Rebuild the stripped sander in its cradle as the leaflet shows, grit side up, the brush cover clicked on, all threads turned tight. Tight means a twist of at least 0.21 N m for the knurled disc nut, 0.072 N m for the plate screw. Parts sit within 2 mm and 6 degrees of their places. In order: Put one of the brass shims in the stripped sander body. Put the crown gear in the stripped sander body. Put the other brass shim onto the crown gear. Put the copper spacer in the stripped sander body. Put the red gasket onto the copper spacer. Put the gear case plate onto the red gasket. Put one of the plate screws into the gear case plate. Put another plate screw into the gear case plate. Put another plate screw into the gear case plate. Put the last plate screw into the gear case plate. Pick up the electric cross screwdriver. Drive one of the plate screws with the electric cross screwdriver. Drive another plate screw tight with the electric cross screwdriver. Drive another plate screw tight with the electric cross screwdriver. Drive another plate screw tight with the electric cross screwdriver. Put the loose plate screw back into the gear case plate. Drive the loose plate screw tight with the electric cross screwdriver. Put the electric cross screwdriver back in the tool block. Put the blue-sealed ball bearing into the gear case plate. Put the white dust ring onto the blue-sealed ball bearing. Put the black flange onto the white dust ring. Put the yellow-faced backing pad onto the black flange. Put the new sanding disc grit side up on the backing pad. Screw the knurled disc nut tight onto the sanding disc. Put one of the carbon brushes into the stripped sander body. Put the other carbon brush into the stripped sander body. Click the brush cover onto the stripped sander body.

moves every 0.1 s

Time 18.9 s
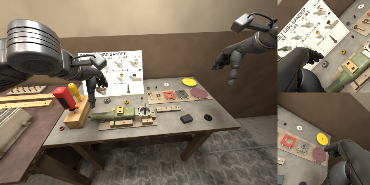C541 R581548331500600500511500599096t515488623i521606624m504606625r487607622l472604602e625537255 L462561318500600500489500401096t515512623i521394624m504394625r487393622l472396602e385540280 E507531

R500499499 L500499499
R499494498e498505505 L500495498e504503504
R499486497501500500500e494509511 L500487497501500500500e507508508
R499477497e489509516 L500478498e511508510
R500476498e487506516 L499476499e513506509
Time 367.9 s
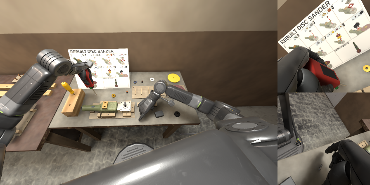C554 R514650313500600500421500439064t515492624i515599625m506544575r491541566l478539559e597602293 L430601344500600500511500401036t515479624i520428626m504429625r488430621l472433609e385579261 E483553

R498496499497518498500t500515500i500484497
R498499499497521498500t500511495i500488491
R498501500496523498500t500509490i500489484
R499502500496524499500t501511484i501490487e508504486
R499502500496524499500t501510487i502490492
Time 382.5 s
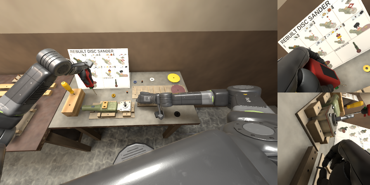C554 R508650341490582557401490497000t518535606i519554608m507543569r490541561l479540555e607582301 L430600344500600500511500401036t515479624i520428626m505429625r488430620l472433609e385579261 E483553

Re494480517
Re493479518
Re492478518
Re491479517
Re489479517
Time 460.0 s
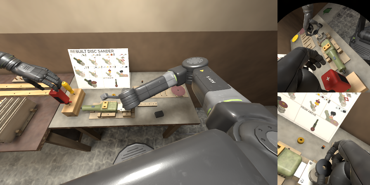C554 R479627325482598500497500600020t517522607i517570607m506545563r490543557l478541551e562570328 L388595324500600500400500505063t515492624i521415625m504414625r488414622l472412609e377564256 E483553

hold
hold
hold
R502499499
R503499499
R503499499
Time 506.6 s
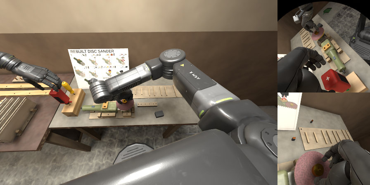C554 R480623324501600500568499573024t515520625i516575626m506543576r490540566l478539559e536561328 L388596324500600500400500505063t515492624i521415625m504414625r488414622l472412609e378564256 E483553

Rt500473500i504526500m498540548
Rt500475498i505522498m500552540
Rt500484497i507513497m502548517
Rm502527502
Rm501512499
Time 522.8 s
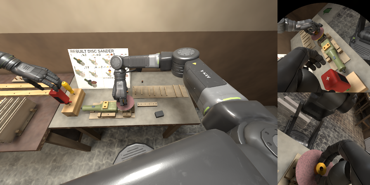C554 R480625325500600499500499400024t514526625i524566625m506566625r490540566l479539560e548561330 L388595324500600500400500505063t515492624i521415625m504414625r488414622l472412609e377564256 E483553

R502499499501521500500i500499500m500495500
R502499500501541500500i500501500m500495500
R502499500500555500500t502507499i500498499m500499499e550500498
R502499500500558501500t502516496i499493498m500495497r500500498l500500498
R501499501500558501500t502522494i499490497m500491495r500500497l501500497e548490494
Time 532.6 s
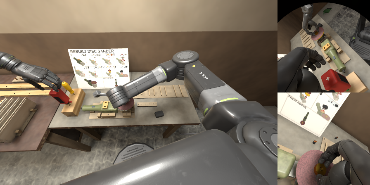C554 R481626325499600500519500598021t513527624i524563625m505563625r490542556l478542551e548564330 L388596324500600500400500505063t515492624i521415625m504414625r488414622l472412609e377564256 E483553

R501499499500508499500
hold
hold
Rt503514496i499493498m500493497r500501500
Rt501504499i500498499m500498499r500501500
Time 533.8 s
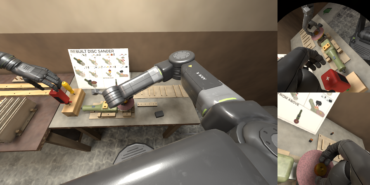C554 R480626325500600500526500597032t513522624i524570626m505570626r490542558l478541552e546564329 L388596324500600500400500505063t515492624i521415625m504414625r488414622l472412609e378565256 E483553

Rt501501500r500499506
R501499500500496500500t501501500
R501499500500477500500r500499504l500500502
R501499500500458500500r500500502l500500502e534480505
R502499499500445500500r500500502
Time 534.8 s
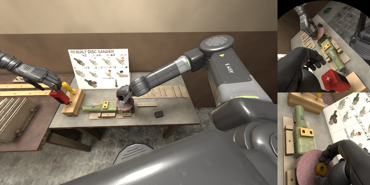C554 R480627325501600500414501551032t515523624i524571626m506570626r490540566l478539560e572550329 L388596324500600500400500505063t515492624i521415625m504414625r488414622l472412609e377565256 E483553

R500498499500459501500
R500498500500473501500
R500499499499482501500
R501499499499485501500
R501499500500485500500
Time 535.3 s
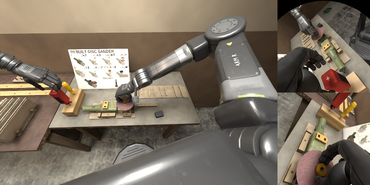C554 R480626325500600500401500512032t515523624i524571626m506570626r490540566l478539560e571537328 L388596324500600500400500505063t515492624i521415625m504414625r488414622l472412609e377565256 E483553

R501499499500485500500e478471498
R501499500500485500500e482478498
R500499500500484500500
R500499500500481500500
R501499498500478500500e526549504
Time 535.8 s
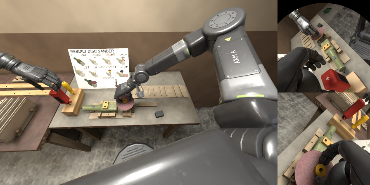C554 R480626325501600500401501485032t515523624i524571626m506570626r490540566l478539560e567532329 L388595324500600500400500505063t515492624i521415625m504414625r488414622l472412609e378564256 E483553

R503499499500476501500e523554502
R502499499500476501500e514548500
R501499499500468500500e501547500
R501499499500457500500
R501500499500447500500
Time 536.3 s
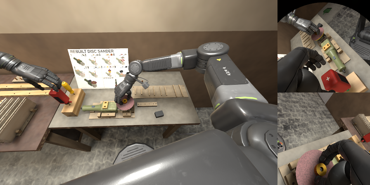C554 R480626325500600500418500443032t515523624i524571626m506570626r490540566l478539560e571555329 L388595324500600500400500505063t515492624i521415625m504414625r488414622l472412609e377565256 E483553

R500499499500443501500
R500499498500441500500e447507504
R500499498500441500500
R501498499500454500500
R501499499501476499500
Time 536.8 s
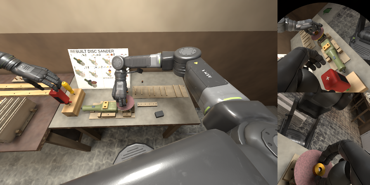C554 R480626324499600499497499400032t515523624i524571626m506570626r490540566l478539560e550560330 L388596324500600500400500505063t515492624i521415625m504414625r488414622l472412609e378564256 E483553

R502499500501492499500
hold
hold
R502500500t500503500i500496500m500496500
R503499501t500505500i500494500m500494500
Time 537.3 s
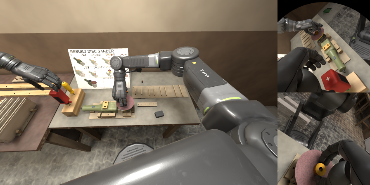C554 R480626324500600499500499400029t515524624i524568626m506568626r490540566l478539560e548560330 L388595324500600500400500505063t515492624i521415625m504414625r488414622l472412609e377564256 E483553

Ri500494500m500494500
R503499500500504500500t500504500i500494500m500494500
R502499499500521500500i500497499m500497499e518498501
R502500500501541500500t502511497i499495498m500495497r500500498l501500498
R502500500501554500500t503519494i498492497m500492496r500500497e548496499
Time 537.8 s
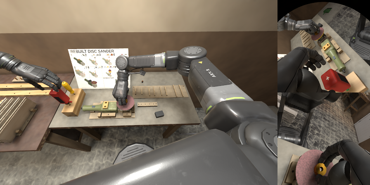C554 R481626325500600500468501405022t514528624i524565625m506564625r490540565l479539559e555559330 L389596324500600500400500505063t515492624i521415625m504414625r488414622l472412609e378564256 E483553

R502499500500557501500t504520494i498490497m499491496l501500497
R502499500500558501500t504519494i498489497m499490496r500500497e546488495
R501499499500555501500r500500497l500500498
R501499499500546501500r500500497l500500498e522472497
R501499499499535501500m500490496r500500497l500500498e509464499
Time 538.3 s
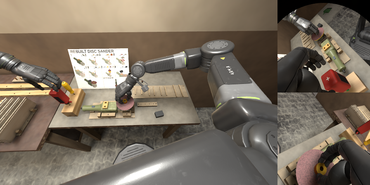C554 R480626325500600500408500461020t514528624i524565625m506564625r490540560l479539555e573553329 L388595324500600500400500505063t515492624i521415625m504414625r488414622l472412609e377564256 E483553

R501499500500528500500e496456500 Le501501501
R501499500500526500500r500501497l500501498e488455500
R501499500501525500500
R502499499500523500500
R501499498499521500500r499501499l500501498
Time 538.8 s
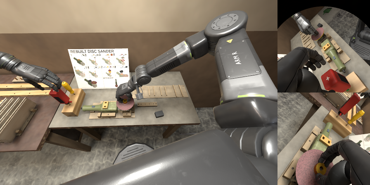C554 R481626325500600500400500501020t515528624i524565625m506563625r491541557l479541553e569534328 L388596324500600500400500505063t515492624i521415625m504414625r488414622l472412609e378565256 E483553

R501499498499521500500
R501499499500521501500
R501499500501522500500r500501499
R501499499500531500500
R501499499500544499500e497535502
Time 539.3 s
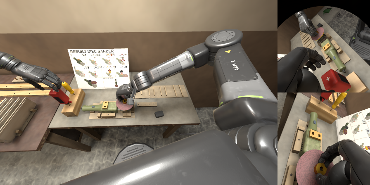C554 R480626325500600499409501541020t514528624i524564625m506563625r490542556l478541551e574545328 L388595324500600500400500505063t515492624i521415625m504414625r488414622l472412609e377565256 E483553

R501499500500554500500
R501499500501558500500e467528506
R501499500501559500500
R501499500501559500500e449522504
R501499500500559499500
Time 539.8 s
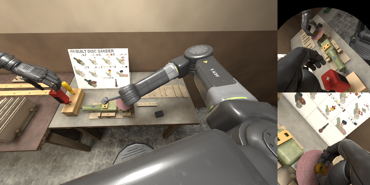C554 R480626325499600500478500597020t514528624i524564625m506563625r490542556l478541551e561559330 L388595324500600500400500505063t515492624i521415625m504414625r488414622l472412609e377565256 E483553

R501499499500558499500e447515498
R501499499500544499500e459504498
R501498499500523499500
R501498499500507499500
hold
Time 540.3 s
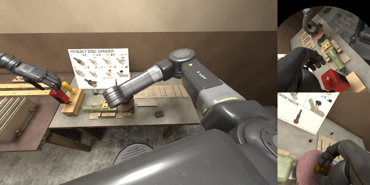C554 R481626325499600500526500597020t514528624i523564625m506563625r490542556l478541551e546562330 L388596324500600500400500505063t515492624i521415625m504414625r488414622l472412609e378565256 E483553

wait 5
Rt503513497i499493498m500495498
Rt501503500i500498500m500499500
Rt500499500i500501500m500501500
R501498499t500499500i500501500m500501500
Rt500499499i500502499m500502499
Rt500498500i500502500m500502500
Rt500496500i500504500m500504500
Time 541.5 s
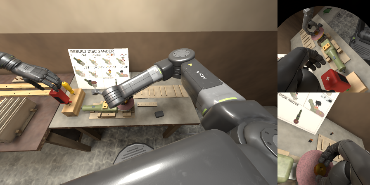C554 R481626325500600500526500597026t514525624i524567625m506566625r490542556l478541551e545562330 L388596324500600500400500505063t515492624i521415625m504414625r488414622l472412609e378565256 E483553

Rt500497500m500503500
Rt501499500m500503500r500500503l500500503
Rt501501500i500501500r500499504l500499503
R501499500500494500500r500500505l501498506
R501499500500475500500r500500504
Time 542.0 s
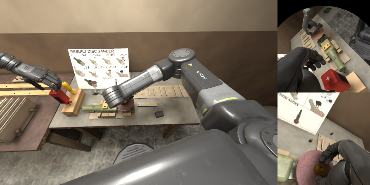C554 R481626325500600500526500597032t514523624i524570626m506570625r490542559l478541554e546562330 L388596324500600500400500505063t515492624i521415625m504414625r488414622l472412609e378565256 E483553

R501499500500456500500t501500500r500500503l500500503e534481504
R502499499500445500500r500500502l500500502
R502499499500442501500r500500502l500500502e548476499
R501499499500442501500
R500498499500442501500r500499501e543474495
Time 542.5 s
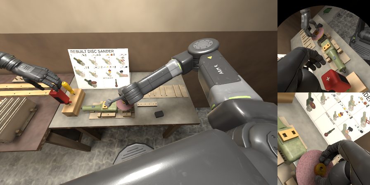C554 R480626325501600500453500588032t515523624i524570626m506570625r490542564l478539559e565552330 L388595324500600500400500505063t515492624i521415625m504414625r488414622l472412609e377565256 E483553

R501499498500442501500r500499501
R501498499500447501500e516464495
R501497500500462501500r500499501
R500497500500477501500
R500500499499486501500
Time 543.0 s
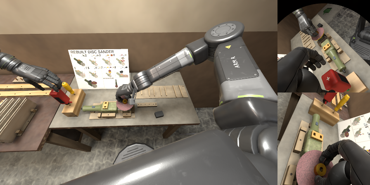C554 R480626325500600500404500528032t515523624i524570626m506570625r490540566l478539559e571539329 L388596324500600500400500505063t515492624i521415625m504414625r488414622l472412609e377565256 E483553

R500499499499488501500
R501499500500489500500
R502499500500489500500
R501499498500488500500
R501498499500489500500
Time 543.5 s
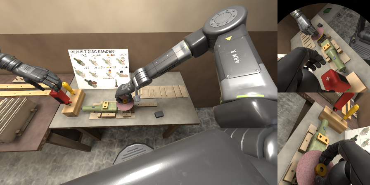C554 R480627325500600500400500507032t515523624i524570626m506570625r490540566l478539559e565530328 L388596324500600500400500505063t515492624i521415625m504414625r488414622l472412609e377565256 E483553

R500498501501490500500e489489498
R500499501501488500500e513519503
R501500499500483500500e529545506
R503499498499479500500
R503499498499477500500e522550502 Le500500502
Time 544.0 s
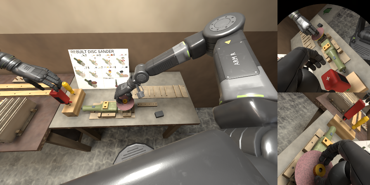C554 R480626325500600500401500484032t515523624i524570626m506570625r490540566l478539559e569537329 L388596324500600500400500505063t515492624i521415625m504414625r488414622l472412609e377565256 E483553

R501499498500476501500e515547500
R500499499500472501500e505546500
R501499500500462500500e490543501
R501500499500451500500
R500499499500444500500
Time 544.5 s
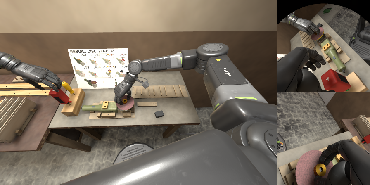C554 R480626325500600500419500442032t515523624i524570626m506570625r490540566l478539559e569557329 L388596324500600500400500505063t515492624i521415625m504414625r488414622l472412609e377565256 E483553

R500499498500442501500e449509505
R500499498500441500500
R501499499501448500500
R501499499501467500500
hold
